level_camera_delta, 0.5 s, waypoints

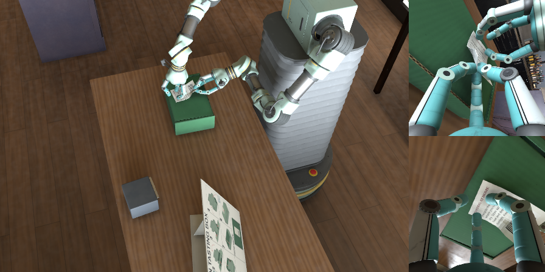R -119 1478 1366, -14 99 -3, 96 14 25, 33, tips 0 -24 146, 21 12 147, -22 13 147. L -21 1477 1396, -91 35 -24, -34 -94 -9, 0, tips 0 7 146, 6 -4 145, -6 -4 144. Base. Camera 1586, 1 80 61, 100 -1 0

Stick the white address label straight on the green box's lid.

R500486500500500500499t500500500i500500500m500500500 L503493492500512500500t500489494i486509490m511507492
